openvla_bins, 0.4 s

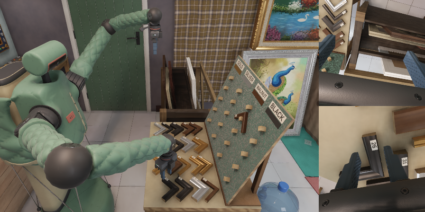R 35 346 1111, 2 84 54, 71 -39 59, 38. L -26 -367 1418, 1 84 54, 2 -54 84, 110. Base. Camera 1689, -1 -84 -54

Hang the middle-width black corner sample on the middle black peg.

127 131 129 126 129 129 88 128 128 128 128 128 128 255 128 128 128
